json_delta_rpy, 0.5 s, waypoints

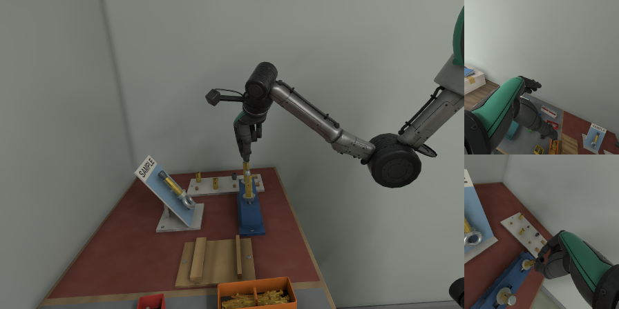R 466 -443 153, 0 -1 -100, 18 -98 1, 4, tips 15 34 125, 16 61 126, 7 45 70, -10 41 62, -21 40 56. L 393 118 569, 49 -63 -60, -82 -56 -8, 96, tips 15 12 123, 21 -106 124, 4 -106 125, -13 -107 122, -28 -104 102. Base. Camera 531 255 398, -4 -94 -33, -100 7 -7

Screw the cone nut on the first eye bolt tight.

{"right": {"position": {"x": -0.1, "y": 0.1, "z": 0.0}, "grip": 0.10, "thumb": {"thumb_x": -7.4, "thumb_y": -2.5, "thumb_z": -1.0}, "index": {"index_x": 7.0, "index_y": 3.5, "index_z": -1.0}, "middle": {"middle_x": 0.0, "middle_y": -0.1, "middle_z": 0.0}, "ring": {"ring_x": -0.1, "ring_y": -0.1, "ring_z": -0.8}, "little": {"little_x": 0.4, "little_y": 0.1, "little_z": 0.0}}, "left": {"position": {"x": -0.2, "y": -0.1, "z": 0.1}}, "base": {"forward": 0.1, "left": -0.1, "turn_left": 0.0}}
